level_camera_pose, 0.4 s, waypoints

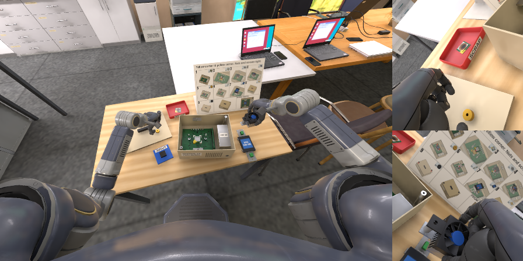R 276 500 392, 0 100 0, -28 0 96, 33, tips 16 14 125, 16 79 125, 6 46 63, -10 43 56, -22 42 50. L -221 611 413, 0 100 0, -24 0 -97, 31, tips 15 -15 107, 16 -79 108, 6 -43 74, -10 -40 66, -21 -39 60. Base. Head -2 57. Camera 672, 0 84 54, 100 0 0
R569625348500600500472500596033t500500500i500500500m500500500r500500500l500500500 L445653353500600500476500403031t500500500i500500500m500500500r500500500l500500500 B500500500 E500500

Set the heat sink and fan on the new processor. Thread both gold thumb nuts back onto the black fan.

R569625348500600500472500596018t502530493i502470492l501500500 L443654354500600500476500403031t499499500
